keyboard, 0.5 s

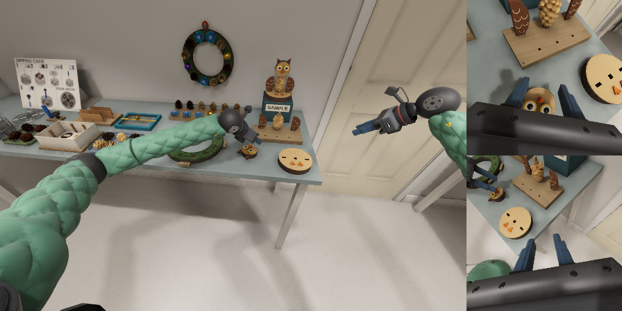R 470 398 579, -48 74 46, 69 0 73, 34. L 93 511 673, 50 74 46, 67 1 -74, 55. Base. Camera 586, 0 67 74, 100 0 0

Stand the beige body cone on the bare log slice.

R> d1 f1 w1 L> d83 r27 w84 i4 q14 l3 z29
